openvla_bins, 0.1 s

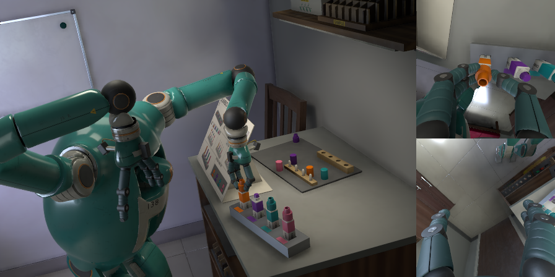R -151 130 1045, 15 92 37, 37 -40 84, 126, tips 0 -75 146, 12 74 147, -12 74 147. L 114 153 1509, 14 92 38, 52 26 -81, 16, tips 0 16 144, 12 -17 146, -12 -18 146. Base. Camera 832, -14 -92 -37

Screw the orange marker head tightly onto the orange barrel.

128 128 128 128 128 128 255 128 128 128 128 128 128 128 128 128 128 128 128 135 166 144 4 128 128 128 128 128 128 128 128 128 128 128 128
